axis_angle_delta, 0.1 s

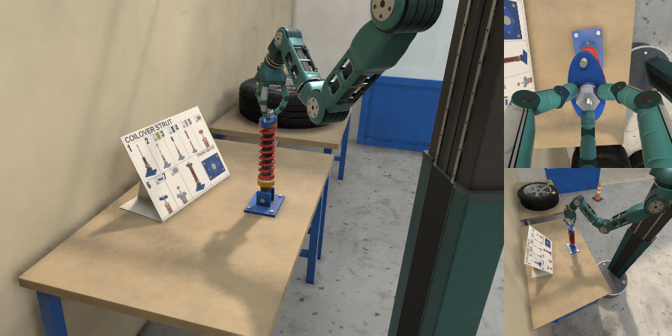R 291 -475 1043, 1 0 -100, -58 82 -1, 29, tips 0 -23 153, 19 11 151, -21 12 152. Base. Camera 408 874 1450, -4 -91 -41, -100 4 2

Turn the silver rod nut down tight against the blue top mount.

position: 0.0 0.0 0.0; gripper: 3.5; thumb: 0.0 -0.3 0.0; index: 0.3 0.2 0.1; middle: -0.1 0.0 0.0
base: 0.0 0.0 0.0
